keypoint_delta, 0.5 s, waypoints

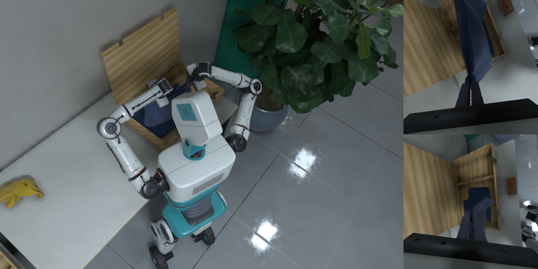R 90 1304 1221, -27 88 39, 52 47 -71, 7. L -89 1303 1089, -27 88 39, 53 47 -70, 5. Base. Camera 2528, 11 82 57, 99 -13 0

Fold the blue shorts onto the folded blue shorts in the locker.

R488502560503502497498498503 L496502549499498504504503497 B500500500
